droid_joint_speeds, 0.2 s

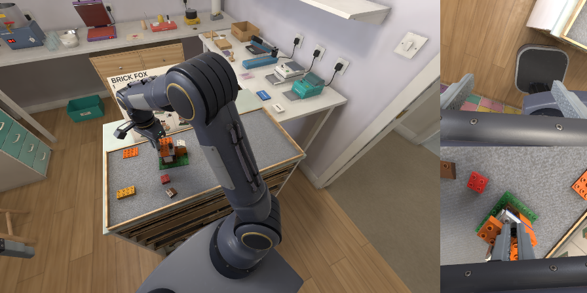R joints -34 38 -29 87 -2 63 -97, 505 -128 130, 0 0 -100, 95 31 0, 8. L joints -1 -6 0 109 -20 79 5, 328 291 234, 0 0 -100, 0 -100 0, 110. Torso joints 533. Base. Head -40 52. Camera 29 -48 660, 47 -40 -79, -65 -76 0

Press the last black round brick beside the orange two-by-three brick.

[0.01, 0.02, 0.01, 0.01, 0.00, -0.04, 0.00, 0.95, 0.00, 0.00, 0.00, 0.00, 0.00, 0.00, 0.00, 0.00, 0.000, 0.000, 0.000, 0.00, 0.00, 0.00]
